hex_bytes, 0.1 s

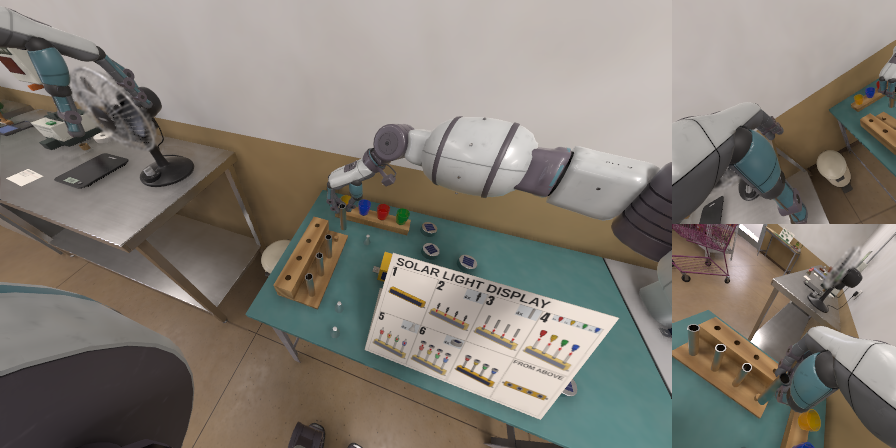R 25 492 504, 0 100 1, -97 0 24, 6, tips 20 43 153, 34 77 155, 9 62 152. L -462 195 476, 0 100 0, -35 0 -94, 119, tips 21 14 152, 30 -130 154, 6 -130 154. Base. Camera 692, 0 75 66, 100 0 0

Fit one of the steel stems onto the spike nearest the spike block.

86C6F87B77F18117DFFFF800800800800800800800800800800800800800800800000800800800800800800800800800800800800
